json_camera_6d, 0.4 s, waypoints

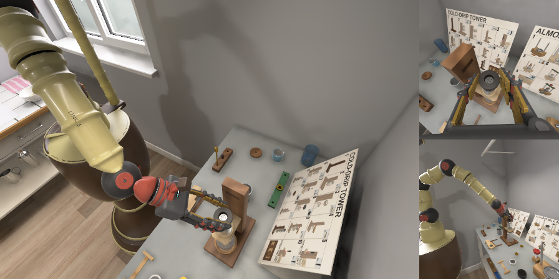R 29 206 578, 80 43 42, -5 74 -67, 52. Base. Camera 838, -8 -67 -74
{"arm": {"position": [0.029, 0.206, 0.578], "rotation": [0.598, -0.513, -0.616, -0.049, 0.744, -0.666], "gripper": 0.052}, "base": [0.000, 0.000, 0.000]}

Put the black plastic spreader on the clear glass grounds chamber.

{"arm": {"position": [0.030, 0.205, 0.580], "rotation": [0.596, -0.512, -0.618, -0.054, 0.743, -0.668], "gripper": 0.043}, "base": [0.000, 0.000, 0.000]}
